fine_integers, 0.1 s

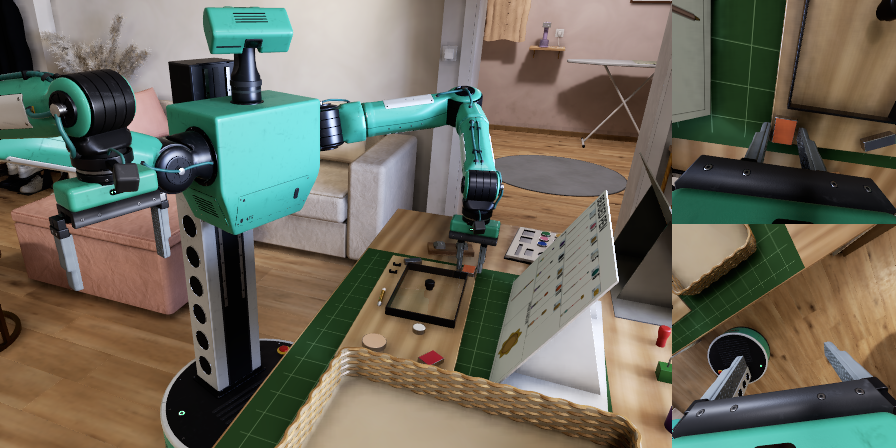R 445 -532 305, 0 0 -100, 0 -100 0, 110. L 553 264 27, -1 0 -100, -94 -35 1, 38. Base. Camera 1054 -788 624, -61 68 -40, 74 67 1
44461,-53199,30459,-31402,0,31,11000,55298,26427,2687,25758,-17885,-110,3790,0,0,0

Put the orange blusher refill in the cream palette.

44468,-53219,30441,-31407,-1,15,11000,55294,26478,2618,25757,-17884,-103,3190,20,8,-5
